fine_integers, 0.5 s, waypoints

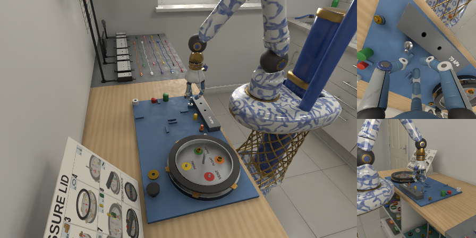R 396 -60 103, 1 1 -100, -16 99 1, 21, tips 0 -20 147, 14 8 147, -17 9 147. Base. Camera 675 701 639, -20 -74 -64, -97 25 3
39613,-5979,10313,-2437,31242,197,2094,0,-2002,14686,1391,807,14678,-1685,943,14696,0,0,0

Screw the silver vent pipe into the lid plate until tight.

39113,-9106,9456,-3070,31207,26,0,0,-234,13828,-674,-351,13433,449,-261,13443,-2,-3,0
